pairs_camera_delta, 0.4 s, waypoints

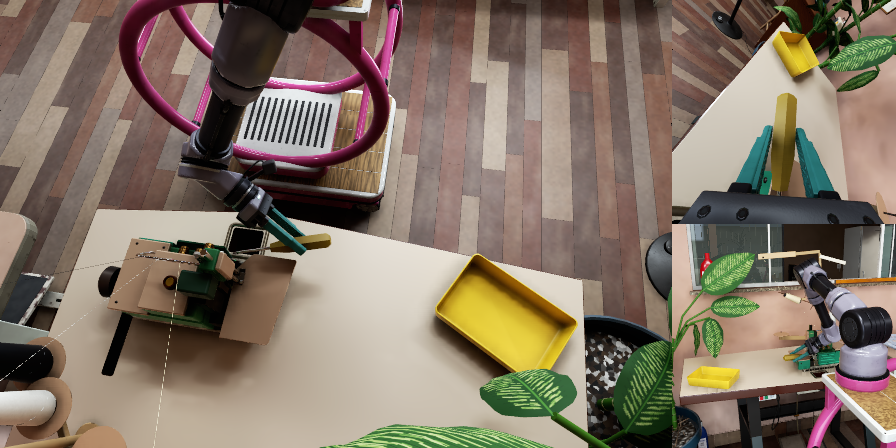R -72 40 906, 72 63 30, -4 47 -88, 33. Camera 964, -6 -38 -92

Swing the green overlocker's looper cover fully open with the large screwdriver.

position x=-10 y=+1 z=+2 grip=-33
